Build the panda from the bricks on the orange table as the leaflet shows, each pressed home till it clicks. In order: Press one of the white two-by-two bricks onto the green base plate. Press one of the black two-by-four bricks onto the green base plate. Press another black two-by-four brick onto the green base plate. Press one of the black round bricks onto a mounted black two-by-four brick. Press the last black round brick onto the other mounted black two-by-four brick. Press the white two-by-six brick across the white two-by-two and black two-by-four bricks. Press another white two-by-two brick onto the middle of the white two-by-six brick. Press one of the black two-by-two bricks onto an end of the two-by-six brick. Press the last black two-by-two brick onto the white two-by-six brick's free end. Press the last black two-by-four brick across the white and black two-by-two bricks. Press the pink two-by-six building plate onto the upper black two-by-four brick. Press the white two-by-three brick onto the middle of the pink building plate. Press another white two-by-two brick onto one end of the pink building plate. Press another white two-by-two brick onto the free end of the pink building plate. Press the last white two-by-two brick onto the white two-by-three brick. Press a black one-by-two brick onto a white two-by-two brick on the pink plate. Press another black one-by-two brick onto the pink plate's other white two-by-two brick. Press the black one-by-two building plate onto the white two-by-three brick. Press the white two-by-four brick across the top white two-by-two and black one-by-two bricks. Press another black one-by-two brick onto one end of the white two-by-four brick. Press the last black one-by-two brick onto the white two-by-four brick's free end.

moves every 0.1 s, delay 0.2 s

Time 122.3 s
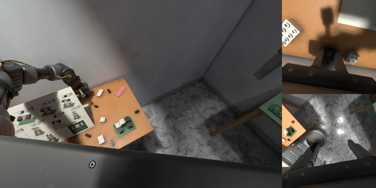C557 R593555304500600500600500507110e631485253 L390680370493598516410500457031e376570317

L503485499
L509474500
L519467501500501500500e497478503
L533468502500503500500e506479510
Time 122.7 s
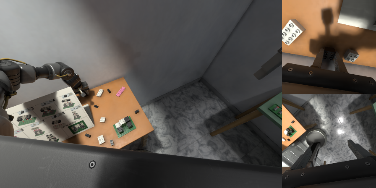C557 R593555304500600500600500507110e631485253 L390677369493598516410500457030e376568317

L546473501499506500500
L554479498499510500500
L557483495499514500500
L557486490500517500500e520492515
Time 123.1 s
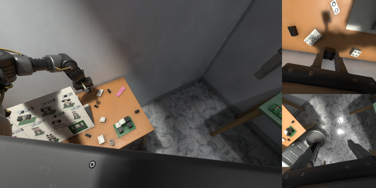C557 R593555304500600500600500507110e631485254 L404665370494598516407500463030e377561320

L556488483500521500500e520493514
L554490475500525500500e518492512
L551491469500529500500
L546493463500531500500
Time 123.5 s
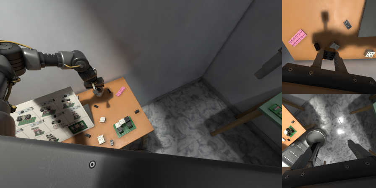C557 R593555304500600500600500507110e631485253 L427659365497598517401500487030e384558325

L542495457499533500500
L536496453499534500500
L531497449499533500500e508500505
L527497446500531499500e511501504
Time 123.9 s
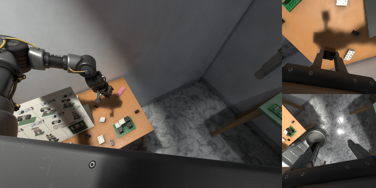C557 R593555304500600500600500507110e631485253 L444657350505598517404499529030e389556328

L524498445500529499500
L521500444499527500500
L517502445499525500500
L514504450499521500500
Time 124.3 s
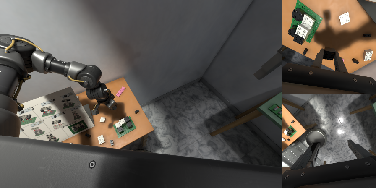C557 R593555304500600500600500507110e631485254 L455656329512598514425500566030e393557330

L510507458500517500500
L507511468500512500500
L505514479500507500500e510517501
L502512489500504500500e505511500
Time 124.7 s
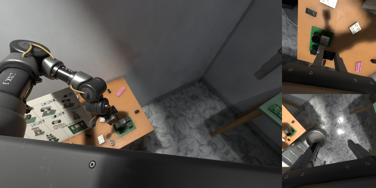C557 R593555304500600500600500507110e631485253 L460658310515598510446500584030e400563332

L501507496
hold
hold
hold
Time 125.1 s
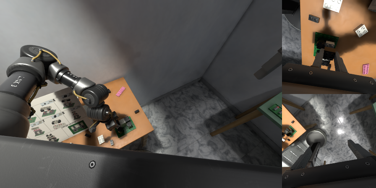C557 R593555304500600500600500507110e631485253 L461662306515598509450500587030e403568332

L500507501
L500514501
L500517500
L501514501
L501508502
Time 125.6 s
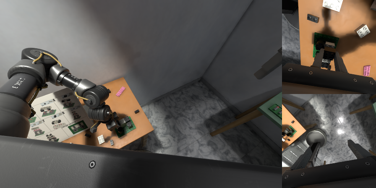C557 R593555304500600500600500507110e631485253 L461665306515598509450500587030e402570331

L501503502500499500500
L501501500
L501500498
L500500499
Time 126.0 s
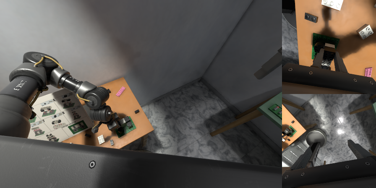C557 R593555304500600500600500507110e631485254 L461668307515598509450500586030e401573330

L500501501
L499505501
L499509500
L499509500
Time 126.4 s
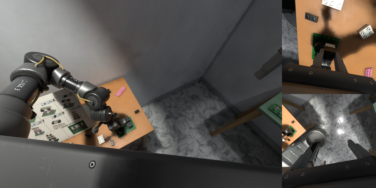C557 R593555304500600500600500507110e631485253 L462668307515598509450500586030e402574330

L499507500
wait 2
L499503500
L499500500499500500510
hold
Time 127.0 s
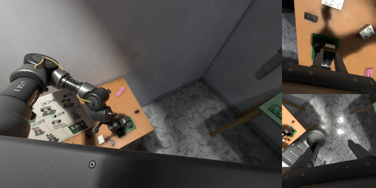C557 R593555304500600500600500507110e631485254 L461669307515598509450500586030e401575330

hold
hold
L500498500
L500490502
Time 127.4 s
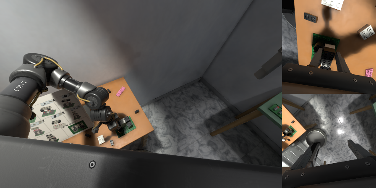C557 R593555304500600500600500507110e631485253 L461669307515598509450500586040e401574329

L498481506500498501500
L494475516499494501500
L489474528499490502532
L483480541498485503500e485467501
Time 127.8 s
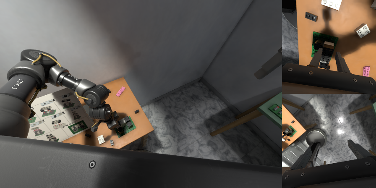C557 R593555304500600500600500507110e631485253 L461664308515599509448500586040e401571331

L479488548498483503500e484473497
L477496552498481503500e482480496
L476500553498482502500
L474503553498482502500
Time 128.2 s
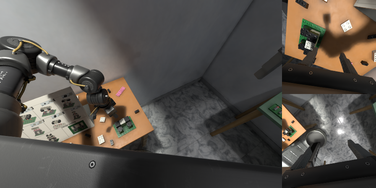C557 R593555304500600500600500507110e631485253 L454657325509599509432500573072e396559331

L473503552498482502500
L472505550498482501500
L470507549498482501500
L468508547499483501500e500501500
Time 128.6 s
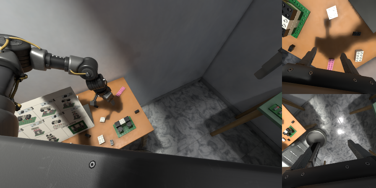C557 R593555304500600500600500507110e631485253 L444658345505600507416500554072e391556329

L465508545499484501500
L459509540499486501500
L454509532499487501500
L448509520500490501500
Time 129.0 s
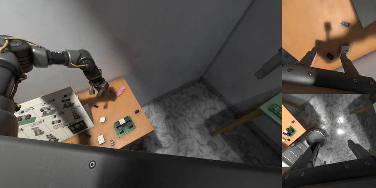C557 R593555304500600500600500507110e631485253 L429662365502600505405500532072e390557328

L445509508501493500500e478502487
L443507495501496500500
L444505486
L446504478500499500500
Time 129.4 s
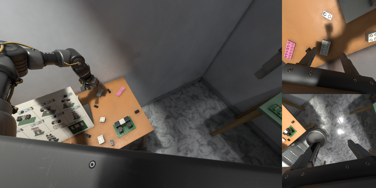C557 R593555304500600500600500507110e631485253 L411665370501600505402500522072e385559325

L447504475
L449503473501499500500e466494470
L448503472
L449502473501500500500
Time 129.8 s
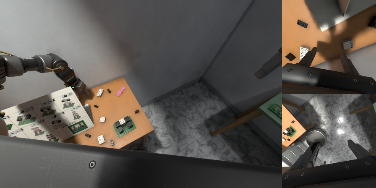C557 R593555304500600500600500507110e631485253 L389667363501600505402500520072e372559316

L450502474
L451503474501500500500
L454505476502500500500e478503469
L459506479e483505474
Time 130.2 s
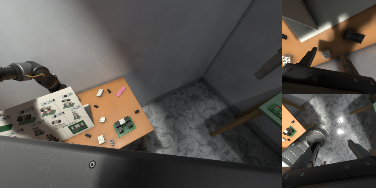C557 R593555304500600500600500507110e631485253 L369668352501600506402500520072e360557304

L466507484
L475509489501500500500
L483509492
L491506496
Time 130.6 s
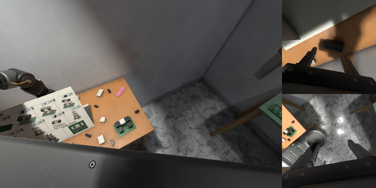C557 R593555304500600500600500507110e631485254 L354671345502600508402500520072e353559294

hold
hold
hold
L501508501500501500500
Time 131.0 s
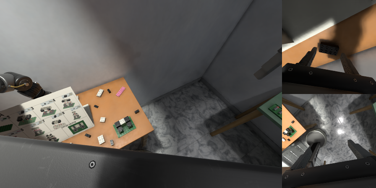C557 R593555304500600500600500507110e631485253 L350673343501600509402500520072e352560292

L501515502
L501518502
L500515501
L500511500
L500506500
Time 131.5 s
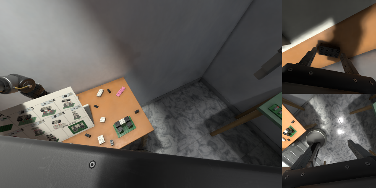C557 R593555304500600500600500507110e631485253 L351677343502600508402500521072e354563294

L500503500
hold
hold
hold
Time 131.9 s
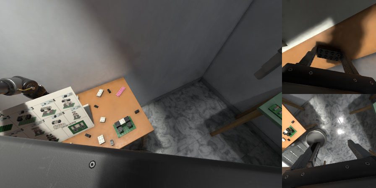C557 R593555304500600500600500507110e631485253 L351681344502600509402500521072e355565295

L500499500500500500460
L500499500500500500460
L500500500500500500460
L500500500500500500460
L500500500500500500490
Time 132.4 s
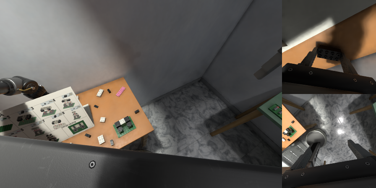C557 R593555304500600500600500507110e631485253 L351680344502600509402500521063e355565295

L500500500500500500490
L501495500500500500490
L503485500
L510475504
L520470508499500500500
L534474515e504485510
